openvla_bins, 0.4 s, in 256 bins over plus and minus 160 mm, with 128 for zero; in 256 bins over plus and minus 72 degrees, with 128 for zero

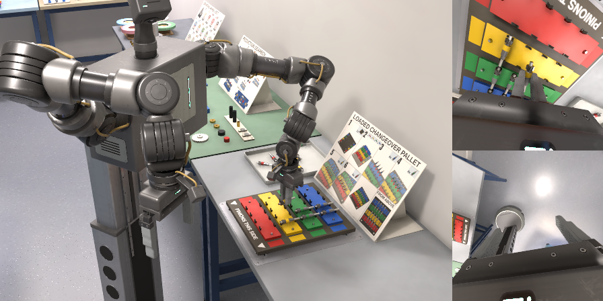R -109 163 1031, 1 87 49, -52 42 -74, 110. L 202 165 1780, 1 87 49, -56 -40 72, 13. Base. Camera 1107, -1 -87 -49

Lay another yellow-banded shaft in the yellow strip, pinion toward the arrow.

128 128 128 128 128 128 255 124 150 126 128 141 135 15 128 128 128
